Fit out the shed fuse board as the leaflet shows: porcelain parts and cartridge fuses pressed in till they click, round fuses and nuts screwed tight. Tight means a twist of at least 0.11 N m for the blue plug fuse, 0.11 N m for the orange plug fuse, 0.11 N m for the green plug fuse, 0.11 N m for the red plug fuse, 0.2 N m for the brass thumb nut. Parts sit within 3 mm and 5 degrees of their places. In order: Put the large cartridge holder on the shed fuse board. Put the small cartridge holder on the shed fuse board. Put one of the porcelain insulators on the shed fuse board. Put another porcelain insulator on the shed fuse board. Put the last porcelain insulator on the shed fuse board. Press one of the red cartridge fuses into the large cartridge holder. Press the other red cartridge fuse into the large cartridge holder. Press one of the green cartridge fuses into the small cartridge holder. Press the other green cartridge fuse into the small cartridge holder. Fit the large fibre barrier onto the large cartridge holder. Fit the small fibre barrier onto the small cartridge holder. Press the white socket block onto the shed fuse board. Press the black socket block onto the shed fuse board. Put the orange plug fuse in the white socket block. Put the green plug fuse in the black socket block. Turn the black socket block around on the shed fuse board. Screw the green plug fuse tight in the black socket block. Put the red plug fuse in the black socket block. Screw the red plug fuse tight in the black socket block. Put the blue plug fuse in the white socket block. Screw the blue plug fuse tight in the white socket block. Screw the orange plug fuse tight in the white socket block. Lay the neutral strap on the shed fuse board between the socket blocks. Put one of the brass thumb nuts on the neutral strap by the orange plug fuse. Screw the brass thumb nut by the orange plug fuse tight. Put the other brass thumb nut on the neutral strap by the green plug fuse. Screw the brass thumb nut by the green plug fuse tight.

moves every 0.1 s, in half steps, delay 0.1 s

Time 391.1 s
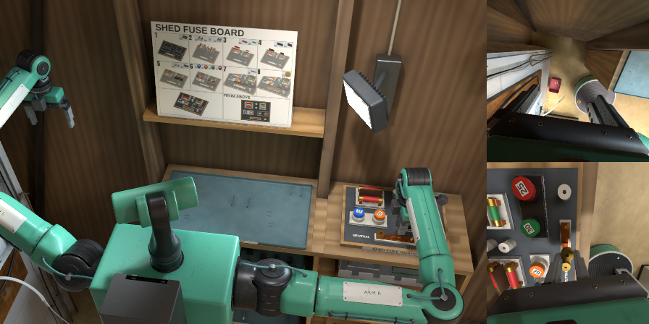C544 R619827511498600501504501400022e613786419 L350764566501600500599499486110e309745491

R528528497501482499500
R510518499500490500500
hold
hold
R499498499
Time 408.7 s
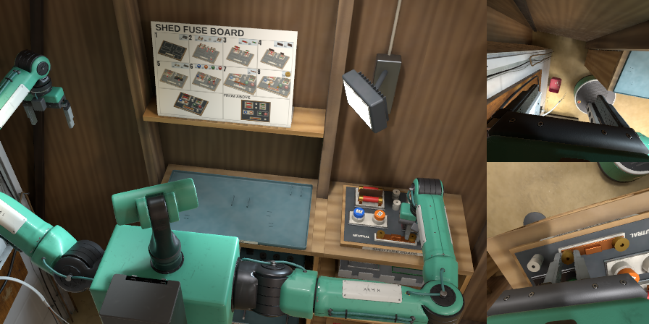C544 R628837511500600501407499536022e613785418 L350764566501600500599499486110e309746491

R500500497500616500500
R499500499500616500500
R499500499501618501500
R500500497501616501500
R500500497501616501500e503508503
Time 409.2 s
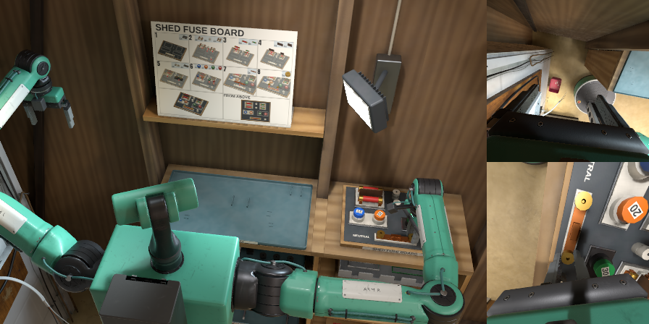C544 R628837511500600501486498599022e613784418 L350764566501600500599499486110e309746491

R500500497501618501500
R500500497501618501500
R500500497501616501500
R500500497500616500500
R499500499500618500500
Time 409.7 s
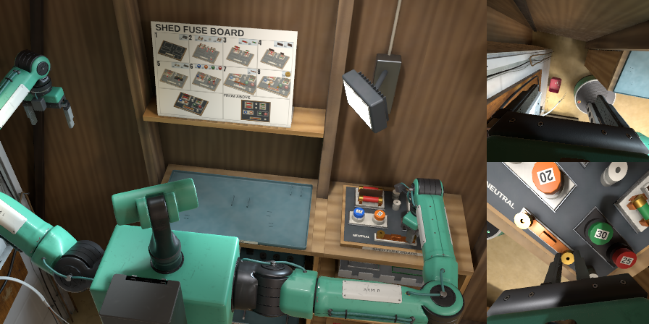C544 R628837511500600502579499561022e613785418 L350764566501600500599499486110e310746491

R499500499501592501500
R500500497501548501500
hold
hold
hold
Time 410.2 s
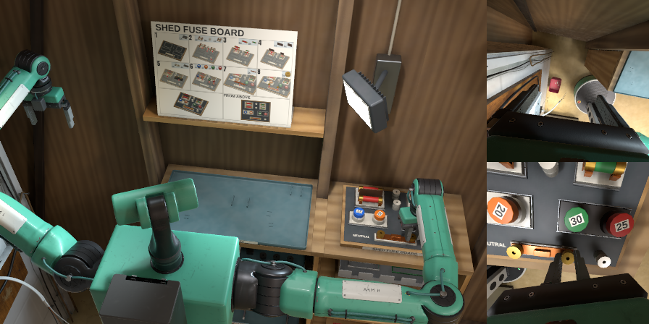C544 R628837511500600502599500513022e613784418 L350764566501600500599499486110e310746491

R499500499500498500510
R499500499500498500509
R499498499
R500496497500500500500
R499496499500476500500
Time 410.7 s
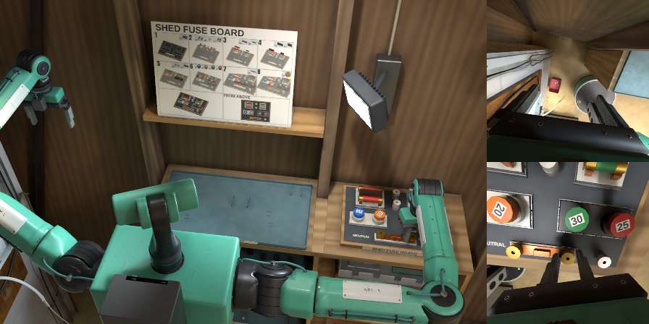C544 R628837511500600502599500513031e613785418 L350764566501600500599500486110e310746491

R499498499500430500500
R499498499500396500500
R499498499500384500500
R499498499500384500500
R499498499501384499500
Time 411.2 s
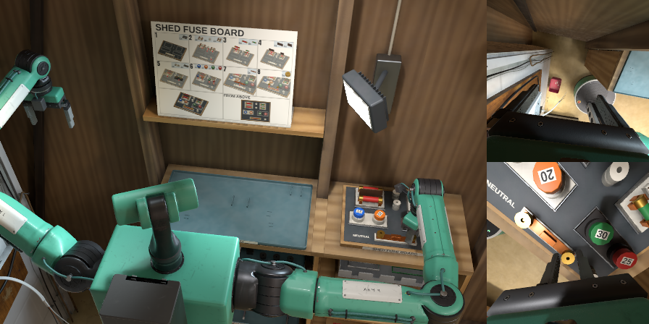C544 R628837511499600501564500577031e613784418 L350764566501600500599499486110e310746491

R499498499501384499500
R499498499499384499500
R499498499499384499500
R499498499501382499500
R500498497501384499500e503506500
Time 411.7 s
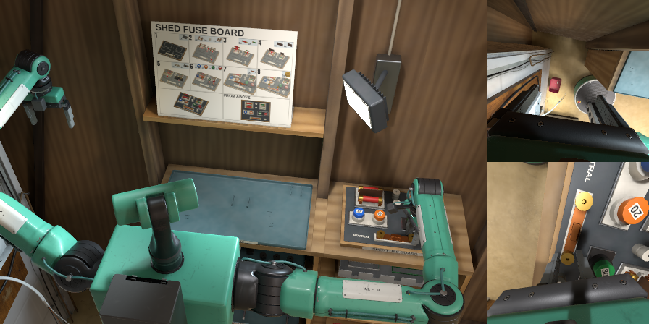C544 R628837511499600501465499593031e613784419 L350764566501600500599500486110e310746491

R500498497500384500500
R499498499500384500500
R500500497500382500500
R499498499500382500500
R499496499501382499500
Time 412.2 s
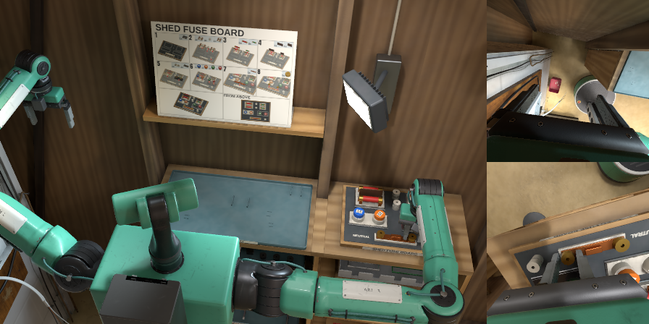C544 R628837511499600501401499515031e613785418 L350764566501600500599499486110e309746491

R499498499501384499500
R500498497500384500500
R499498499499384499500
R499498499500384500500
R499498499500384500500
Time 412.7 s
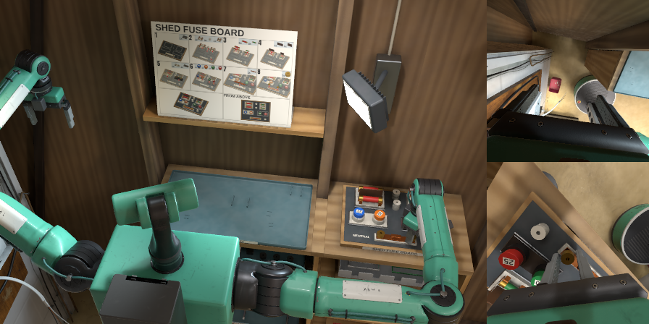C544 R628837511500600501439501421031e613785418 L350764566501600500599500486110e309746491

R500498497501384499500
R499498499501382499500
R499498499500384500500
R499498499499384499500
R499498499499384499500
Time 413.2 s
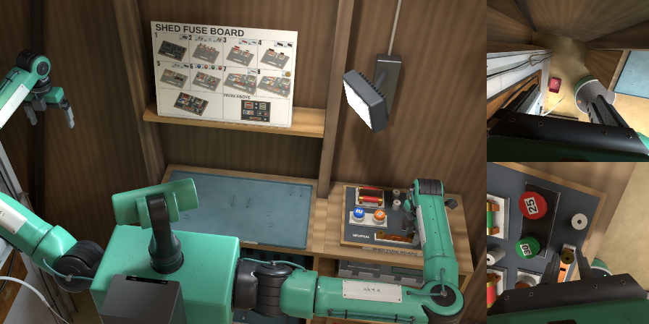C544 R628837511499600502538502408031e613784418 L350764566501600500599499486110e309746491

R499498499500408500500e503508503
R499498499500454500500
hold
hold
R500498497500500500500
hold
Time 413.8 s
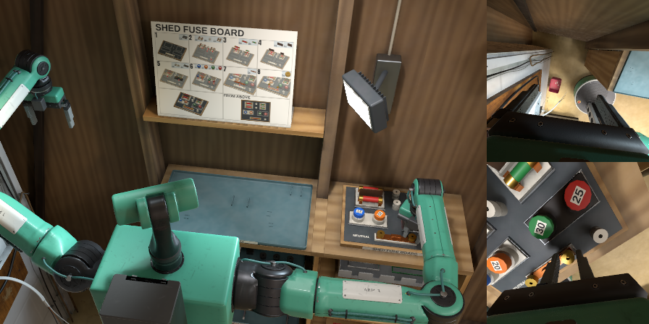C544 R628837511499600501579501439031e613785418 L350764566501600500599500486110e309746491

hold
R499498499500500500469
hold
hold
hold
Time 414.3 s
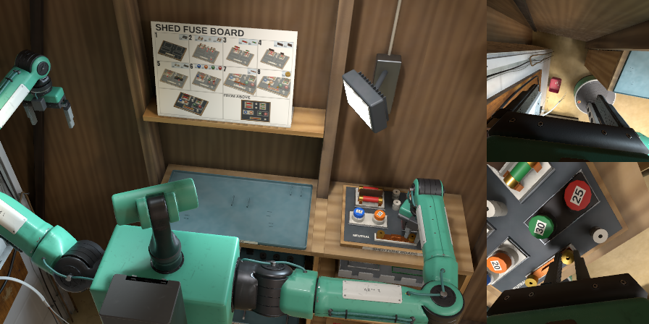C544 R628837511499600501579501439022e613785418 L350764566501600500599499486110e309746491

R499498499500526500500
R499498499500570500500
R499498499500604500500
R500498497500616500500
R500498497500616500500
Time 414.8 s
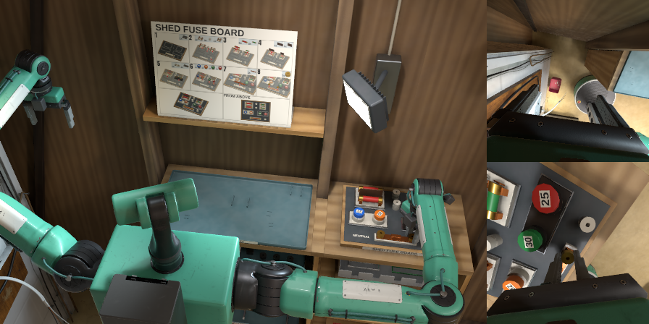C544 R628837511499600501537501407022e613785418 L350764566501600500599499486110e309746491

R500498497500616500500
R500498497501616501500
R500498497501618501500
R500498497500618500500
R500498497500616500500
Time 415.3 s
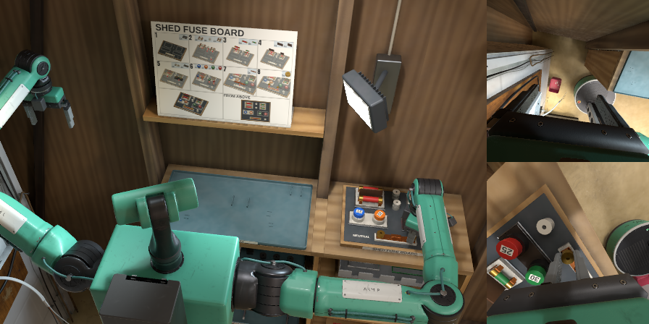C544 R628837511499600501438501422022e613784418 L350764566501600500599499486110e309746491

R500498497500616500500
R500498497500616500500e503508500
R500498497501616501500
R500498497501618501500
R499498496500618500500
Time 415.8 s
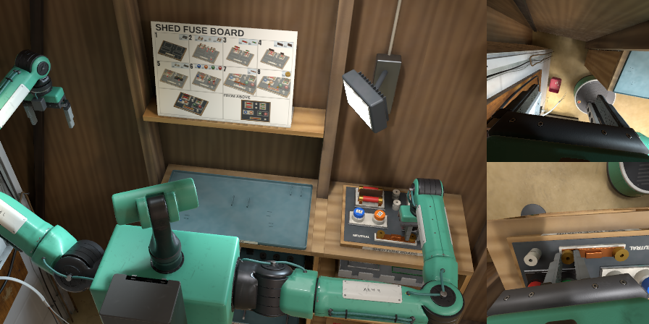C544 R628837511499600502401499515022e613785418 L350764566501600500599499486110e309746491

R499498496500616500500
R499498496500616500500
R499498496500618503500
R499498496500618503500
R499498496501616501500
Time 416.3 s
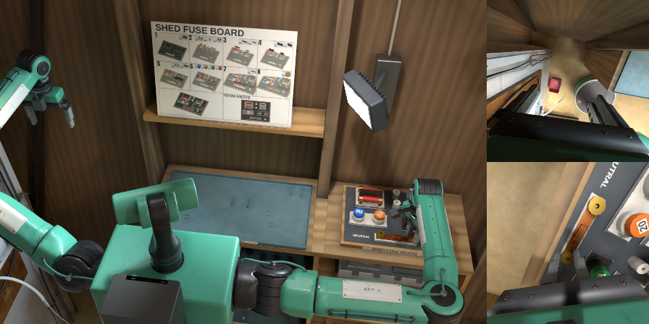C544 R628837511499600501465498594022e613785418 L350764566501600500599500486110e309746491

R497498497500616500500
R497498497500618500500
R497498497501616501500
R497498497501616501500
R497498497501616501500
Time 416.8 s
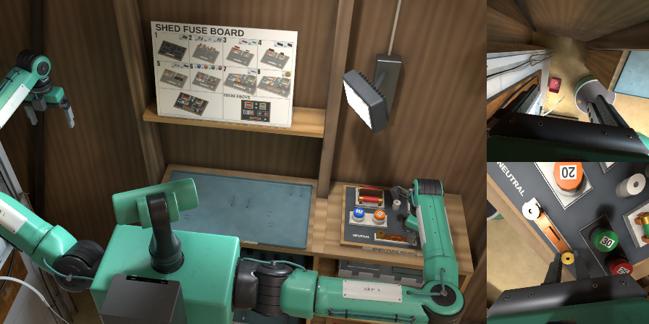C544 R628837511500600502564499577022e613784418 L350764566501600500599500486110e309746491

R497498497501618501500e503508503
R499498499501592501500
R499498499499546501500
R499498499500512500500
hold
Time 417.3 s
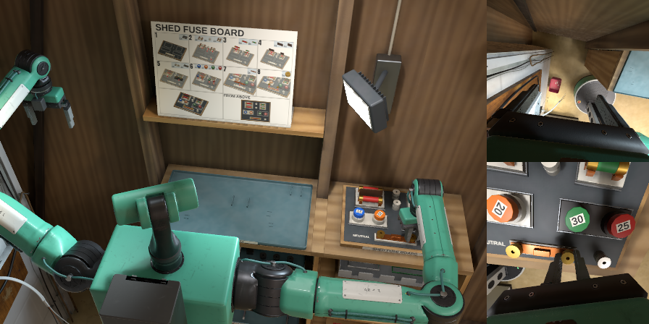C544 R628837511500600501599500514022e613785418 L350764566501600500599499486110e309746491

hold
R499498499500500500510
R499498499500500500509
hold
hold
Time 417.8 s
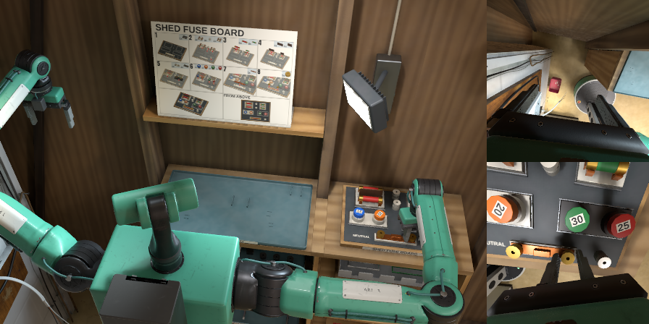C544 R628837511500600501599500514031e613785418 L350764566501600500599499486110e309746491

R500498497500474500500
R500498497500430500500
R499498499500398500500
R499498499500384500500
R499498499500382500500
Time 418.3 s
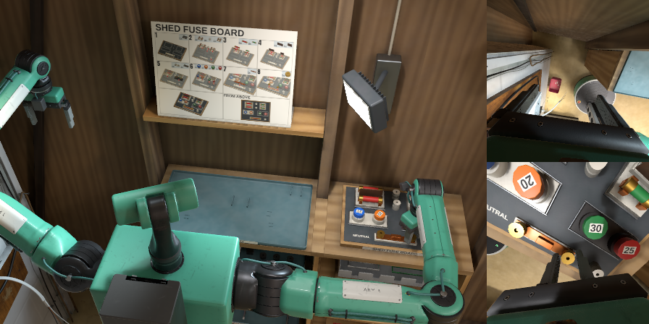C544 R628837511499600501578500562031e613785418 L350764566501600500599499486110e309746491

R499498499501384499500
R499498499501384499500
R499498499500382500500
R499498499500382500500
R499498499500384500500
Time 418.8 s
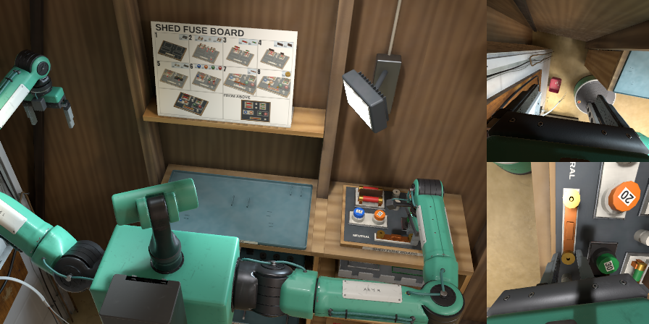C544 R628837511499600501484499599031e613784418 L350764566501600500599499486110e309746491

R499498499501384499500
R499498499501382499500
R500498497501384499500
R499498499500384500500
R499498499499382499500e503508506
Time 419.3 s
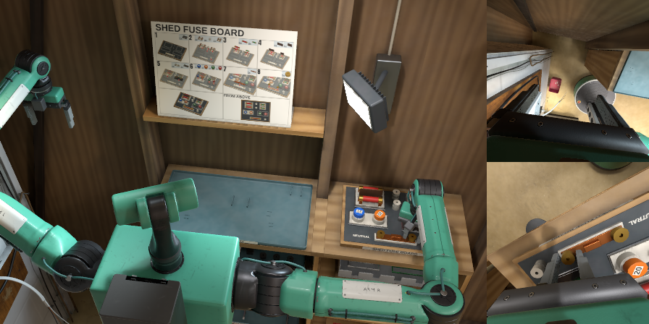C544 R628837511499600502406499535031e613784418 L350764566501600500599499486110e309746491

R499498499499382499500
R499498499500384500500
R500498497500384500500
R500498497501384499500
R499498499501384499500
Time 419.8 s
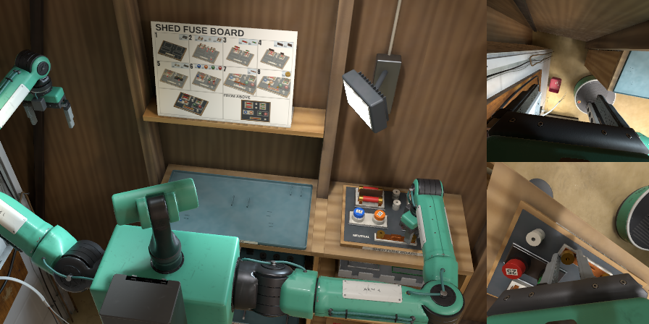C544 R628837511499600501424500435031e613785418 L350764566501600500599499486110e309746491

R499498499500384500500
R499498499500382500500
R499498499500384500500
R499498499499384499500e503508506
R499498499499384499500
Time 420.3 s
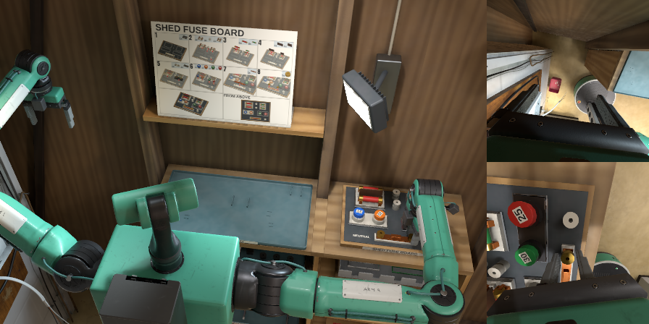C544 R628837511499600502519502402031e613784418 L350764566501600500599499486110e309746491

R499498499500384500500
R500498497500408500500
R500498497500454500500
hold
R499498499500498500500
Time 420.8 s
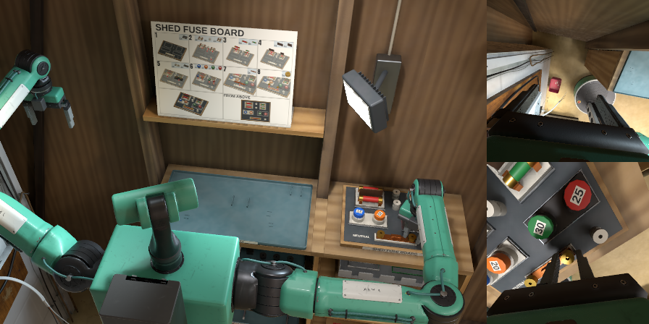C544 R628837511499600501580501440031e613785418 L350764566501600500599499486110e309746491

hold
hold
R499498499500502500469
hold
hold
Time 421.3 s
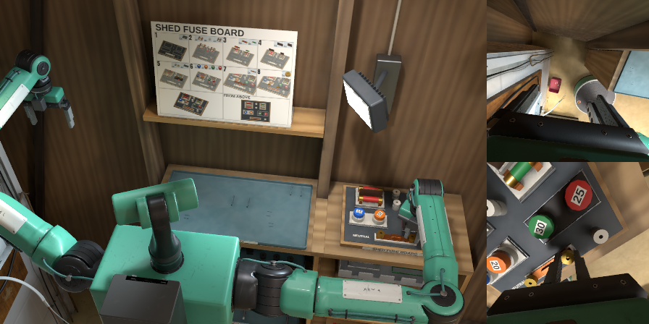C544 R628837511499600501580501440023e613785418 L350764566501600500599499486110e309746491

hold
R499498499501526499500
R499498499500572500500
R500498497500608500500
R500498497500622500500
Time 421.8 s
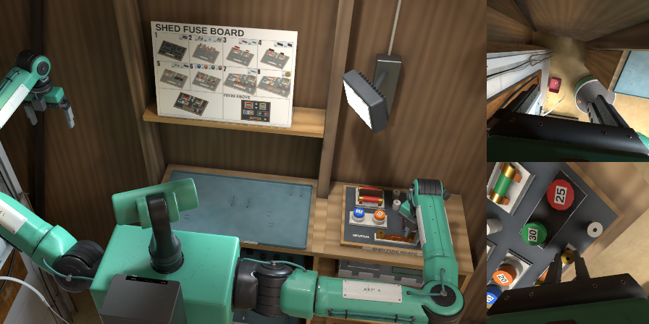C544 R628837511499600501555501417022e613785418 L350764566501600500599499486110e309746491

R500498497500622500500
R500498497500622500500
R500498497501622501500e503508503
R500498497501622501500
R500498497500624500500
